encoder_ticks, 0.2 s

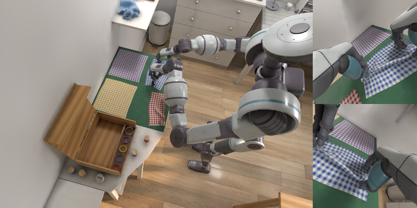R joints 18 48 -16 116 24 -66 40, 594 -355 30, 1 1 -100, 99 -11 1, 40, tips 21 27 153, 30 88 154, 6 88 155. L joints 51 8 -61 103 4 -89 55, 608 -180 66, 1 -1 -100, -99 16 -1, 0, tips 21 -48 154, 29 -65 155, 6 -59 154. Torso joints 521. Base. Camera 440 741 1328, 7 -49 -87, -95 -29 9
2248,2598,1864,3367,2322,1294,2499,40,21,27,153,30,88,154,6,88,155,2629,2143,1352,3215,2096,1036,2670,0,21,-48,154,29,-65,155,6,-59,154,521,0,0,2048

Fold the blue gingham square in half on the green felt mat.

2247,2597,1864,3365,2319,1296,2499,40,21,28,153,29,88,155,6,89,154,2628,2143,1352,3215,2095,1037,2670,0,23,-60,151,29,-58,153,6,-58,153,521,0,0,2048
